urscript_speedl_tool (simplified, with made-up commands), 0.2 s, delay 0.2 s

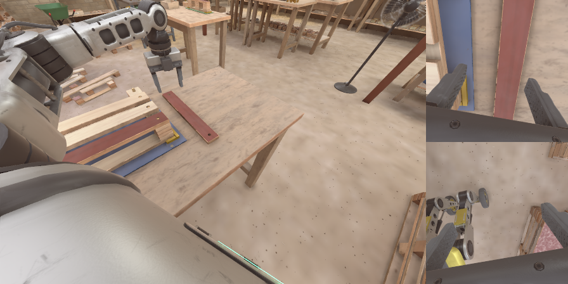R 445 123 -65, 0 100 0, 88 0 -48, 110. L -168 301 518, -1 100 0, 88 1 48, 76. Base. Head 29 52. Camera 435, 0 78 62, 100 0 0

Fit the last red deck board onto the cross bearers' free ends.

right: speedl(in_tool([0.000, 0.000, 0.000, 0.00, 0.00, 0.00]), a=5)
right: rq_move(0)
left: speedl(in_tool([-0.003, 0.019, 0.077, 0.04, -0.01, -0.09]), a=5)
left: rq_move(78)
set_base([0.000, 0.000, 0.00])
set_head([0.00, 0.00])
